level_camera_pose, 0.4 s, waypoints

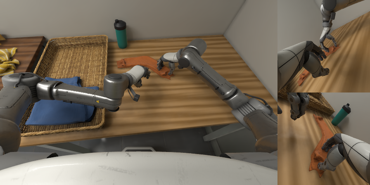R 161 559 504, 0 100 0, -74 0 67, 52, tips 13 17 134, 25 85 136, 7 85 135, -12 85 131. L 25 511 390, 22 93 31, -53 38 -76, 38, tips 14 -23 134, 25 -77 135, 7 -78 135, -11 -78 132. Base. Head 0 58. Camera 1360, 0 85 53, 100 0 0
R540640376500600500426500567052t500500500i500500500m500500500r500500500 L506628348522593531447538424038t500500500i500500500m500500500r500500500 B500500500 E500500

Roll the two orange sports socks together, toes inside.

R540640376500600500426500567044t501505500i500496500m500495500r500495500 Lm500501500
